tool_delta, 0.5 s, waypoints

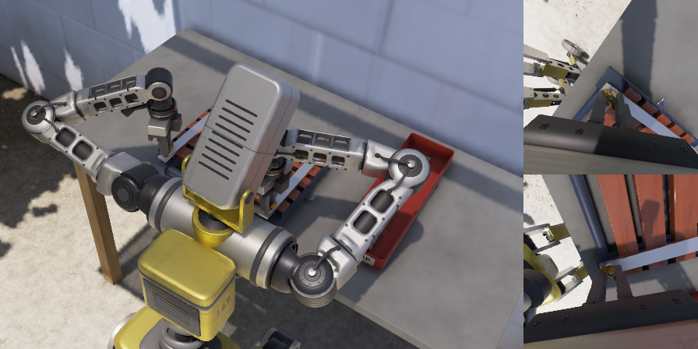R 63 1096 935, 0 100 0, 62 0 78, 17. L -201 1096 1115, 0 100 0, 15 0 99, 16. Base. Camera 1992, 3 73 68, 100 -4 0

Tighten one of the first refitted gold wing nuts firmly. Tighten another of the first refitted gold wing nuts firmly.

R500499498500500502528 L500499498500500503529 B500500500
